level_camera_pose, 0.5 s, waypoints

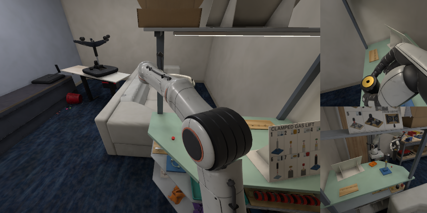R 154 314 695, 32 59 74, 92 0 -40, 26, tips 21 33 176, 21 98 177, 9 64 89, -15 61 79, -31 60 72. Base. Camera 692, 0 56 83, 100 0 0
R538579424532559574592500460026t500500500i500500500m500500500r500500500l500500500 B500500500

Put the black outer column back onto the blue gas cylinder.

R561577411533558575592500460011t503520496i503482496m500499500l501500500
